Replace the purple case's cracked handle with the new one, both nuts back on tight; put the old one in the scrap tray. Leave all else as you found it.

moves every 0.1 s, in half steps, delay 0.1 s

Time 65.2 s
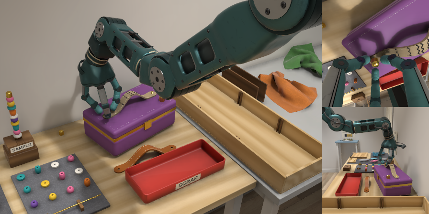C535 R468662481519598495594480471027t500478652i519511652m481511652e510600424

hold
R502500501500498500500t500504500i497498500m504498500
R502500501500496500500
R500500500500494500500t500504501i497498501m504497500
R500500500500494500500t500504501i497498501m503498500
R500500500500492500500t500503499i495497498m506497498
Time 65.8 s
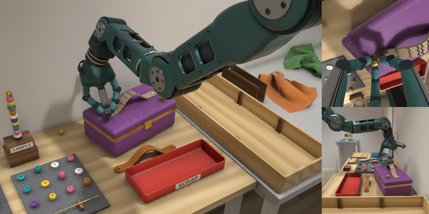C535 R468662481519598495595481475018t500483653i515509653m485508653e510600424

R500500500500484500500t500512494i484491491m517490491
R501500498498446499500t500513493i484491490m517490490
R501498498498404499500t500510495i488493493m513492492
R501498498500380500500
R501498498499376502500t500511495i486492492m514492492
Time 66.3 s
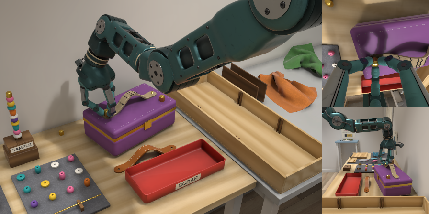C535 R468662481519598507593480532013t500485652i513507651m488507652e509597427

R501498498497376501500t500513494i484491491m516490490
R503498499498374499500t500514493i483490490m517490489
R503498499500376500500i484490490
R503498499500376500500t500513493i484491490m516490490
R503498499498374499500t500512494i485491491m516491491
